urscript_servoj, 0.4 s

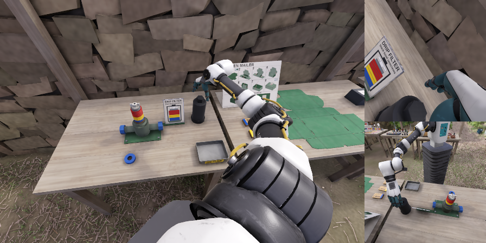R joints 13 64 77 64 -60 -5, 459 -628 213, 0 0 -100, 99 -13 0, 96, tips 15 -12 123, 21 102 125, 4 107 126, -12 107 122, -28 103 103. Torso joints 416. Head -45 47. Camera 49 -63 737, 47 -48 -74, -71 -70 0
servoj([0.2311, 1.1088, 1.3458, 1.1221, -1.0415, -0.0827])
rq_move(0)
set_thumb([0.015, -0.012, 0.123])
set_index([0.021, 0.102, 0.125])
set_middle([0.004, 0.107, 0.126])
set_ring([-0.012, 0.107, 0.122])
set_little([-0.028, 0.103, 0.103])
set_torso([0.416])
set_head([-0.7906, 0.8259])

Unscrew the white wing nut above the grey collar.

servoj([0.2344, 1.1206, 1.3509, 1.1330, -1.0493, -0.0785])
set_index([0.021, 0.106, 0.124])
set_little([-0.028, 0.104, 0.102])
set_head([-0.7885, 0.8260])
